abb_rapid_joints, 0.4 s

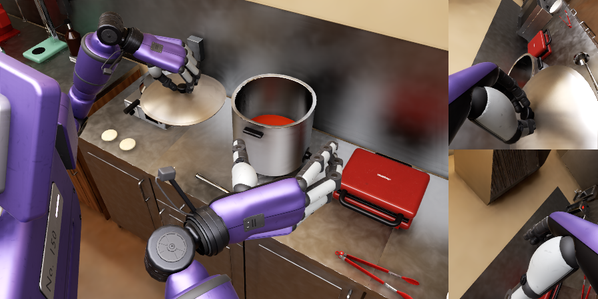R joints 84 30 -64 138 -160 85 -31, 652 45 691, 45 88 -18, 89 -44 10, 168, tips 26 -19 216, 37 182 218, 7 183 219, -22 184 213, -49 181 180. L joints -8 50 57 132 73 -100 -22, 474 729 394, 23 26 -94, -90 41 -11, 35, tips 27 -53 217, 37 -115 219, 7 -114 219, -21 -109 213, -48 -112 191. Torso joints 644. Camera 440 -517 1317, 10 68 -72, 98 -20 -5
T_ROB_R: MoveAbsJ [84.5,30.3,-64.1,138.0,-159.6,84.7,-31.0], vmax, fine, tool0;
T_ROB_R: g_MoveTo 168.0;
T_ROB_R: Set_thumb [26.3,-18.5,216.2];
T_ROB_R: Set_index [36.8,182.3,218.3];
T_ROB_R: Set_middle [7.0,183.1,219.3];
T_ROB_R: Set_ring [-21.9,183.8,212.8];
T_ROB_R: Set_little [-49.1,180.7,180.0];
T_ROB_L: MoveAbsJ [-7.9,50.2,57.0,132.4,72.8,-99.7,-21.7], vmax, fine, tool0;
T_ROB_L: g_MoveTo 34.6;
T_ROB_L: Set_thumb [27.1,-53.2,216.7];
T_ROB_L: Set_index [36.6,-114.6,219.5];
T_ROB_L: Set_middle [7.2,-113.5,218.9];
T_ROB_L: Set_ring [-21.4,-108.5,212.7];
T_ROB_L: Set_little [-48.5,-112.2,191.3];
Set_torso [643.6];

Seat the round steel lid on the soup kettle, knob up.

T_ROB_R: MoveAbsJ [84.4,30.4,-64.0,138.0,-159.5,84.4,-31.1], vmax, fine, tool0;
T_ROB_R: Set_thumb [26.1,-18.5,216.2];
T_ROB_R: Set_index [36.9,182.3,218.3];
T_ROB_R: Set_middle [6.9,183.1,219.3];
T_ROB_R: Set_ring [-22.0,183.8,212.8];
T_ROB_L: MoveAbsJ [-1.8,57.3,42.3,127.3,68.0,-90.2,-16.4], vmax, fine, tool0;
T_ROB_L: g_MoveTo 20.1;
T_ROB_L: Set_thumb [26.1,-73.2,211.8];
T_ROB_L: Set_index [36.0,-100.9,216.1];
T_ROB_L: Set_middle [7.7,-107.4,216.8];
T_ROB_L: Set_little [-48.4,-112.2,191.3];
